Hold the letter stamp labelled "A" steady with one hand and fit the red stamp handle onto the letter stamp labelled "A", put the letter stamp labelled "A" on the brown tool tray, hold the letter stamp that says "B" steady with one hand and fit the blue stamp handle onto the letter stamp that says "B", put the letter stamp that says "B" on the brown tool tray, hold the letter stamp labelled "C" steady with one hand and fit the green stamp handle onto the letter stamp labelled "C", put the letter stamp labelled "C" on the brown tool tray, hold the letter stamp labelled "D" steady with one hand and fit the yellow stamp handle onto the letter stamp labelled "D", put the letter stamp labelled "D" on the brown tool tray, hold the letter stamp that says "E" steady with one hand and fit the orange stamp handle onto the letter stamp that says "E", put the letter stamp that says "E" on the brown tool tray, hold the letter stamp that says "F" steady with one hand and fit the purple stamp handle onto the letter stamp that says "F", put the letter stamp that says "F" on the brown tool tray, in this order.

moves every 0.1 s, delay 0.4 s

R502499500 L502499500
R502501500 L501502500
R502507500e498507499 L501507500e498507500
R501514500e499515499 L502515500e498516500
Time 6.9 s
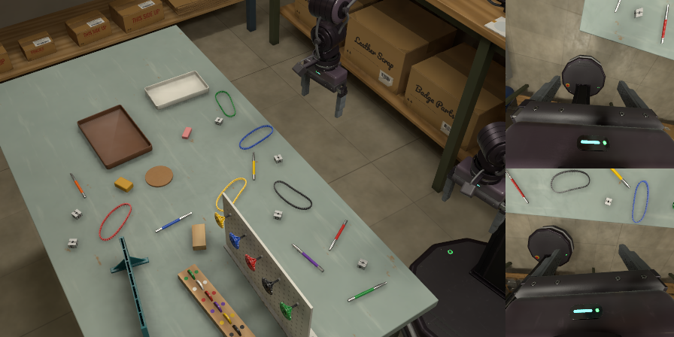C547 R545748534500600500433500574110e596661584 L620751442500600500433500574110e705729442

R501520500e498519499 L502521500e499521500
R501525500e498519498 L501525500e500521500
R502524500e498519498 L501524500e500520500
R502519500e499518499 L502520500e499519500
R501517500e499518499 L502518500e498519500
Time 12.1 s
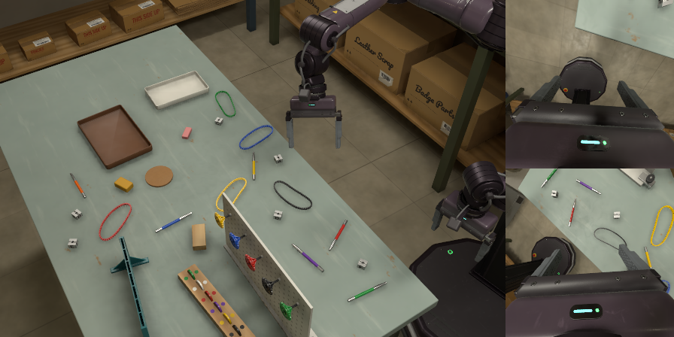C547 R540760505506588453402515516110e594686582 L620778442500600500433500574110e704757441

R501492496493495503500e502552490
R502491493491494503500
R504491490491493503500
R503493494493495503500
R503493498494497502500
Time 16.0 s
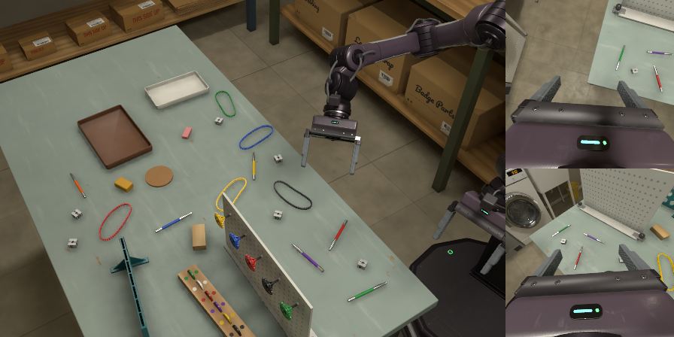C547 R547761483477551417404500527110e625732580 L610755416453577457433500574110e712746403

R501499501
hold
L502499500500500501500
hold
L501500500
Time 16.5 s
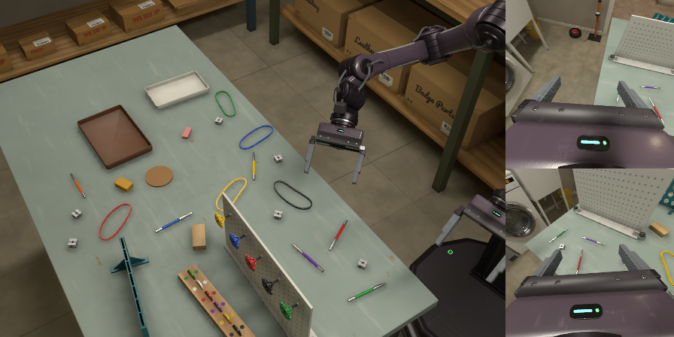C547 R547763481474550418405500531110e628734580 L606746407440559446433500574110e712729385

L501500500
hold
hold
L503499500
hold
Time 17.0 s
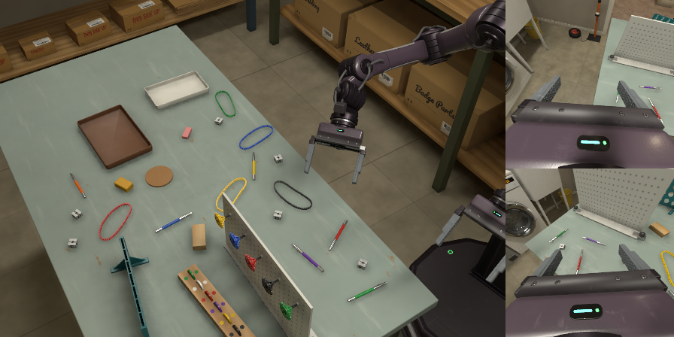C547 R547763481474550418405500531110e628734580 L606746407440559446433500574110e712729385

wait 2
B502497499
B506489495
B513478489
B519466484
B524457480
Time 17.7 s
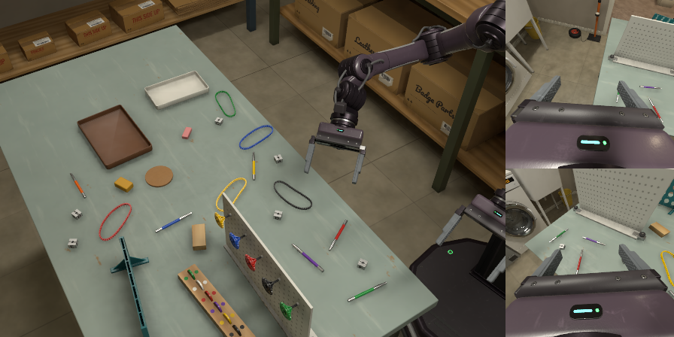C547 R547763481474550418405500531110e627734580 L607746407440559446433500574110e712729385

B527451477
B529448475
B529448475
B528451476
B525456479
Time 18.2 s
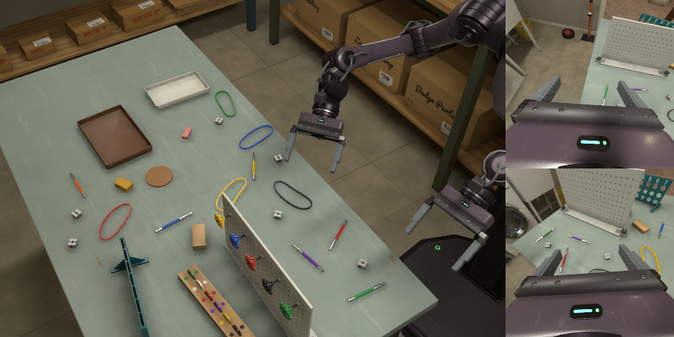C547 R532763493470550419406500535110e616734588 L588746416437559449436499577110e691729390

L503499499 B520464483
B515473487
B509485492
hold
hold
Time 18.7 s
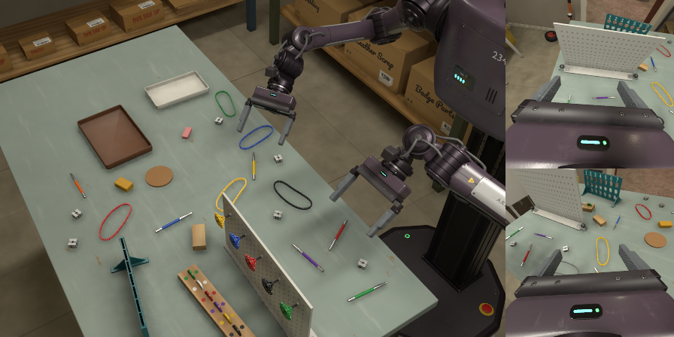C547 R501763520463550422410501544110e595734606 L550746438433559454444500583110e652729401

hold
hold
hold
hold
hold
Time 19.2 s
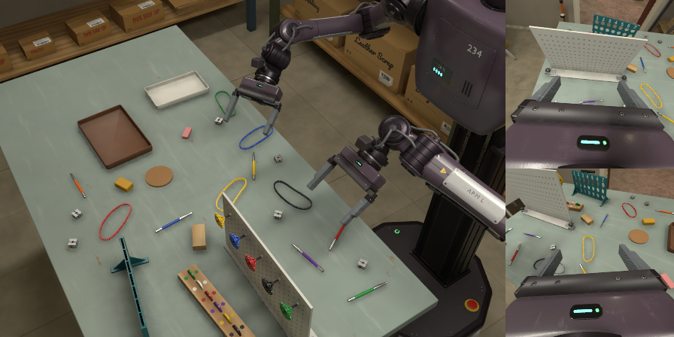C547 R495762527460550423411500546110e590734611 L541746444432559456446499584110e642729405

hold
hold
hold
R506504501501504499460 L499501505498505500460
R512509503503508497460 L497503511495511500460
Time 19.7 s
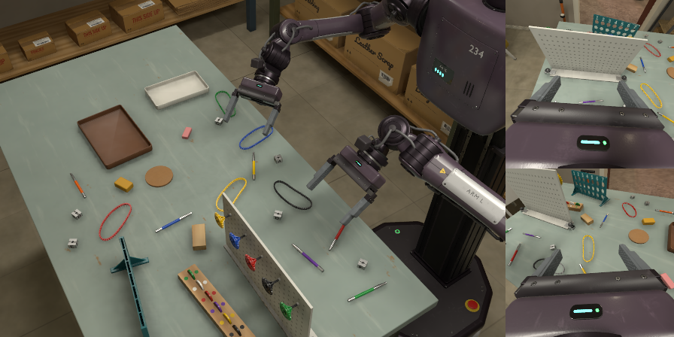C547 R494763527460550423411500546110e590734611 L540746445432559456446500584110e641729405

R520515504505514495460 L497504518492519500460
R527521505507521493500 L496507525489526499500
R535527507509526491500 L497511531486532498500
R538531509510528490460 L498513535484536497460
R535530509509526490460 L501517536482538496460
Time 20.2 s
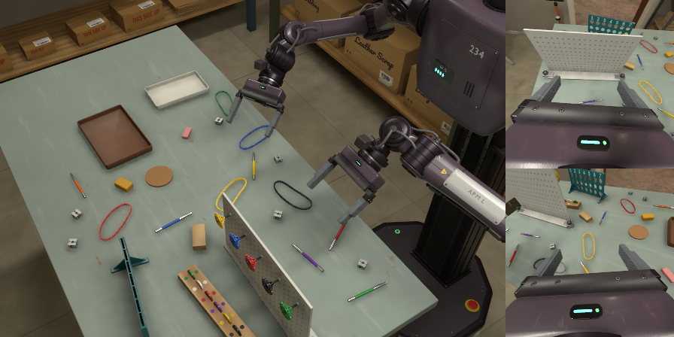C547 R497765528457553427414501551110e594735611 L540747447428557460453503588110e641727404

R529528507508522492464 L504520535481538495460e492478492
R520524505506515494500 L508522533480538494465
R512518503503509496500 L511525530479537493500
R505512502501505498500 L514527525478536491500
R501507501 L516527520478534490500e476484505
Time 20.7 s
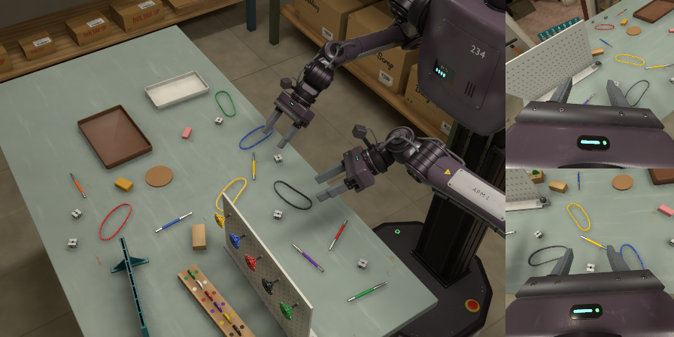C547 R516781532440572465451502587050e623738601 L538754466416555497519534592051e637711396

L518529515477532488500
L518529509475531487500
L519528502474528486500
L519527495473526485500
L519524490473523484500e457482531
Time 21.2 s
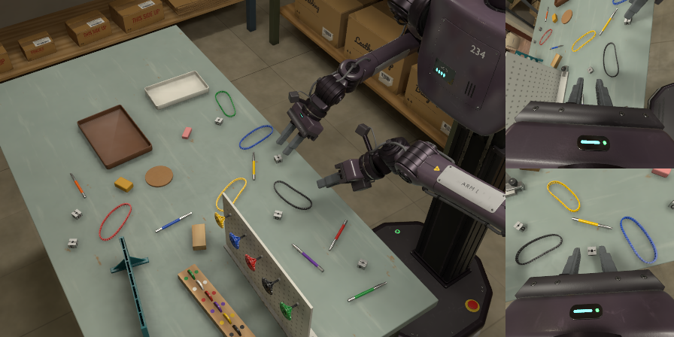C547 R520789533441577475462501593035e625739600 L544767479432570523571554545023e630705396

L517521486473519483500
L515518484474515484500e460483541
L513515485478512486500e464476544
L509512487484508490500e474478536
L506510490489504494500e484488526
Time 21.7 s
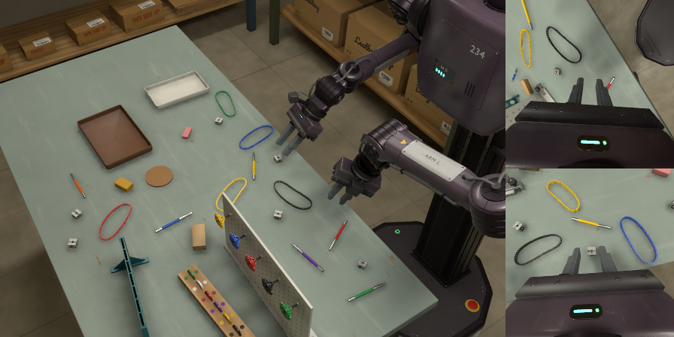C547 R520789533441577475462501593035e625739600 L555784478469595505590531471023e604696412

L504508495e491492516
L502506499499500499500e495495510
hold
hold
hold
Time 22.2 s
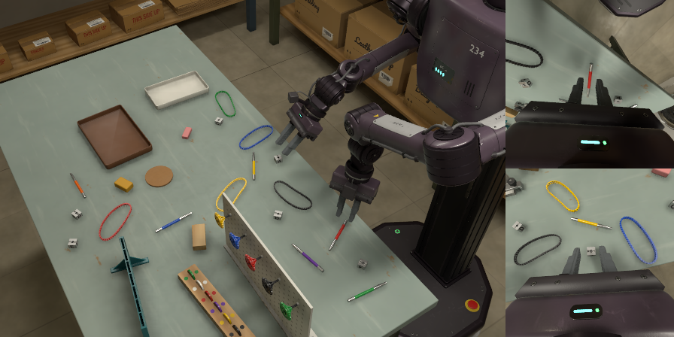C547 R520789534441577475462501593035e625738600 L559792472487597479587501450023e592688428

hold
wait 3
R501500500
hold
hold
hold
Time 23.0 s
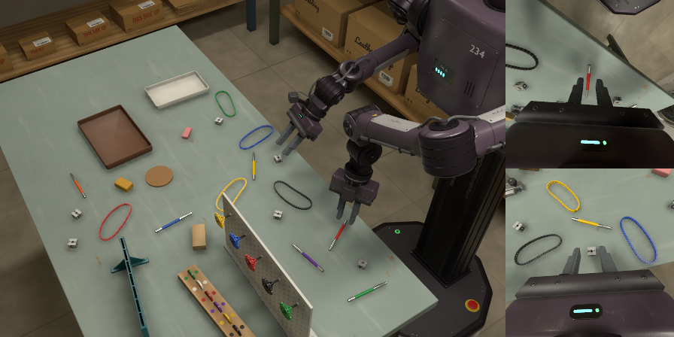C547 R520789533441577475462501593035e625738600 L559793472488597478587500450023e591686430

R500502500501499500500 L501502499
R499506500 L500505500
R498510499500498501500 L500507501
R497512499 L500509501
R497512499500499500500 L500510500
R497512499 L501508499
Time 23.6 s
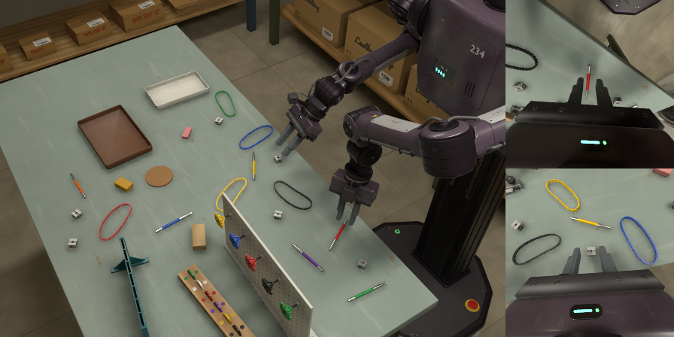C547 R519791534441577475461500592035e625739600 L559794471487597478587500451023e591687430

R498509499 L502506500500500501500
R499505499 L501504500
hold
L501500500
hold
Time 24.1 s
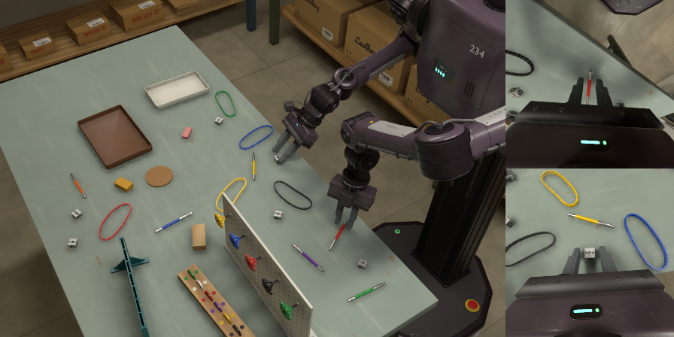C547 R517798533441577474460500592035e622741599 L559799472487597478587500451023e591690431

hold
R501500500
R501501500 L501501499
R501502499 L501502499
R501502499 L502503500
R502502500 L502503500
R501499500 L501499500
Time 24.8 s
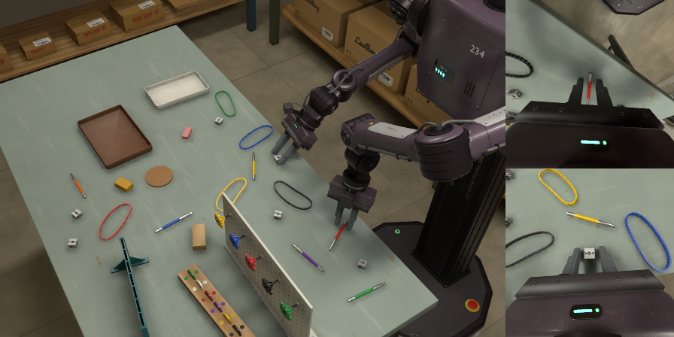C547 R517799533441577474460500592035e622741598 L559800472487597478587500451023e591691432

hold
hold
hold
hold
hold
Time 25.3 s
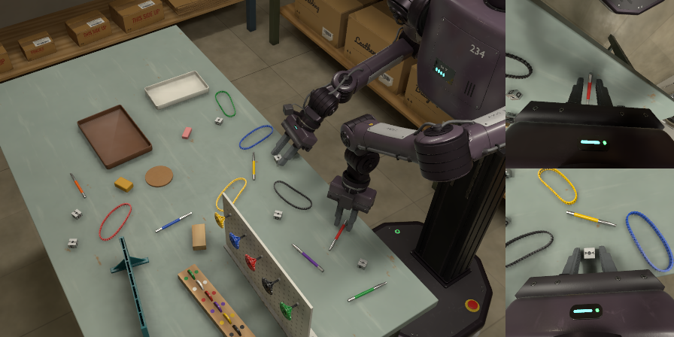C547 R516799533441577474460500592035e622741598 L559800472487597477587500451023e591691432

R502498500 L502500500
R502498500500500500465 L502500500500500500477
hold
hold
hold
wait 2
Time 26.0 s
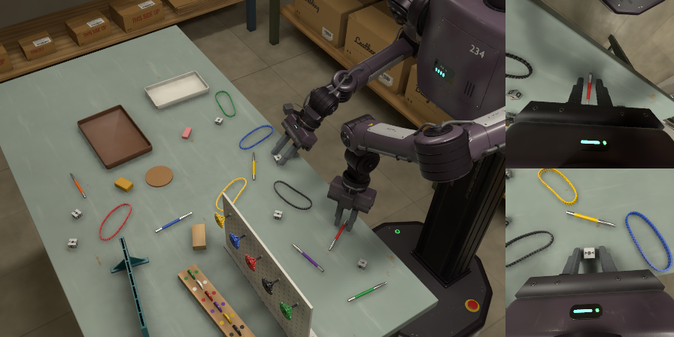C547 R517799533441577474460500592035e622741598 L559801472487597477587500451023e591691432

hold
hold
R500495499500499501500 L500494500501499500500
R499489497500497501500 L498486502502498500500
R497485493500492500500 L493475506507496501500
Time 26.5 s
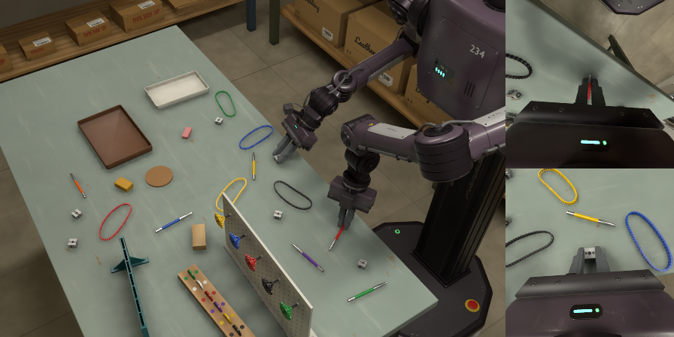C547 R517799533441577474460500592020e622741598 L559801472487597477587500450006e591691432

R493484488500486500500 L486466511514492501500
R488485481500478500500 L477460517522488502500
R484487475500470500500 L470458522528485503500
R483490473500465499500 L465460524531483503500
R482491473500464499500 L463463525533481503500
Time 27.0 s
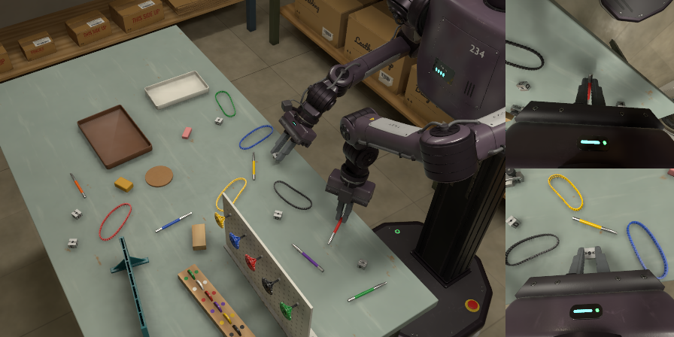C547 R515794531443576469452500588019e620741599 L556793474487598485589505455006e592688429

R483491474500464499500 L463466526534481503500e518518481
R485491476500467500500 L463469525534481503500
R488493482500474500500 L462471525534481504500
R493495488500482500500e460488491 L462474524534481504500
R496495493500489500500e474488497 L462478523534480504500
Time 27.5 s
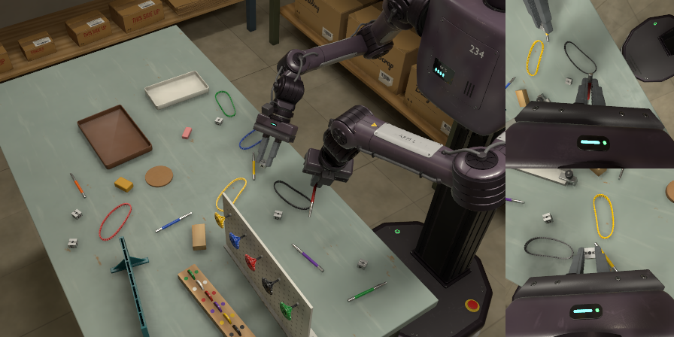C547 R504788515475577440408500538019e582742600 L536769488478589539597524499006e604690411

R499497497500494500500e484491499 L462483522533480503500
R501498499 L464490521530483503500
L468497520525486503500
R501499500 L475504518518489502500
L482509515511493501500
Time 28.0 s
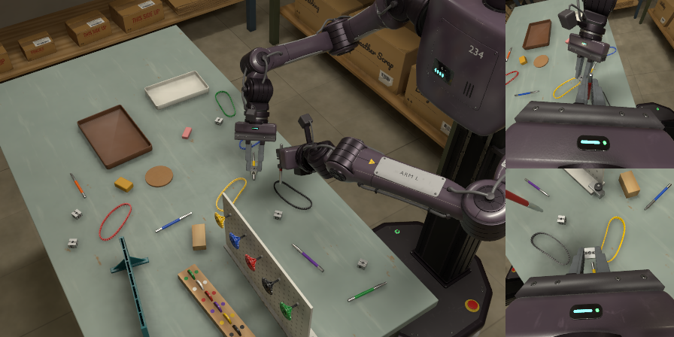C547 R500786509495577436400500508020e563736596 L513756501452550572587514548006e611710411

L490511511505497501500
L496510507
L500507504
L501503502
L502501501
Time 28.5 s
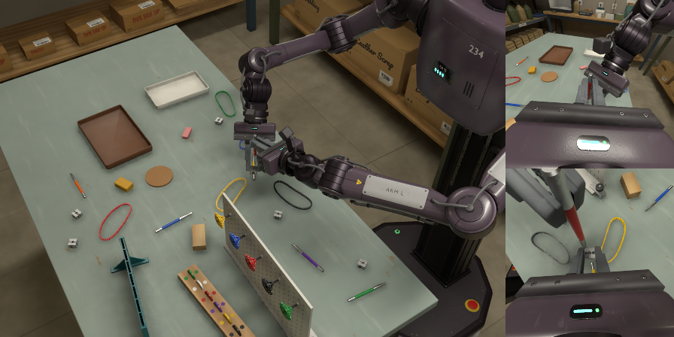C547 R500786509496577436400500507020e563736596 L500759509439526575577500563006e610725423

L502500500
hold
hold
hold
hold
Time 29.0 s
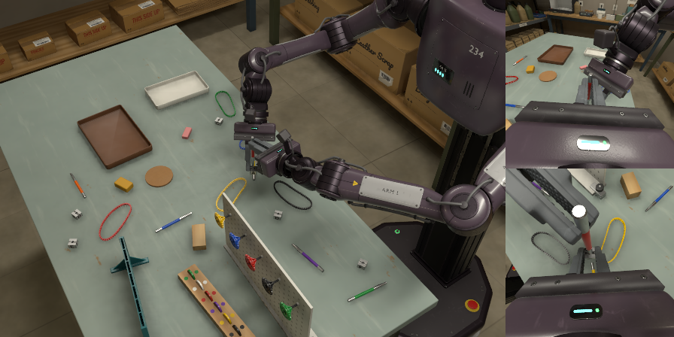C547 R500786509496577436400500507019e563736596 L499761511439526575577500564006e609725425

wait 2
L502500499
L503501499
L503502499
L502502500
L501503500
L502503500
L502503499
L502504499
R501498500500500501500 L502505499
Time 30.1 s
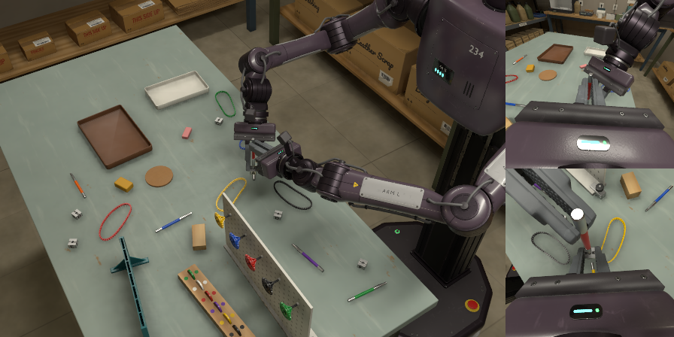C547 R500786509496577436400500507019e563736596 L500762510439526575577500564006e609726425

L501506499
L502506500
L502506500
hold
L502502499499500499500
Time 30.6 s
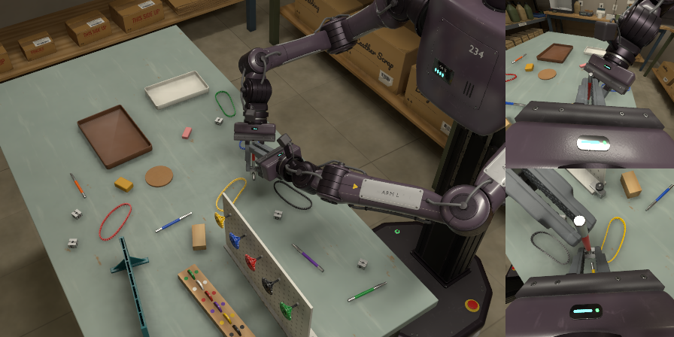C547 R500787509495577436400500507019e563736596 L500764510439526575577500563006e610727426

L502502499
hold
hold
L502503499
hold
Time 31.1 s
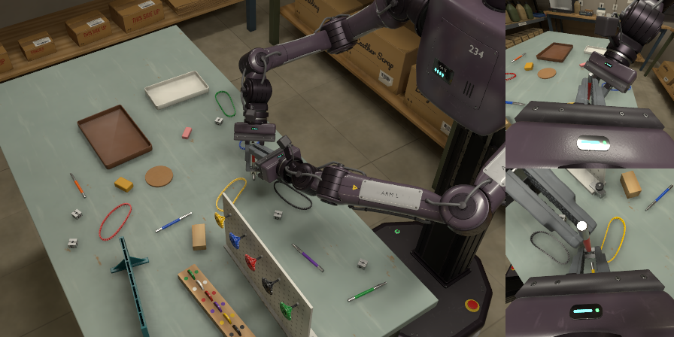C547 R500787509495577436400500507019e563736596 L500765510439526575577500564006e610727426

L502500500
L502497500
L502496499
L502497500e497496499
L502497500e497496499
L502498499e498498501
L502502499e499500503
L502507499e499501504
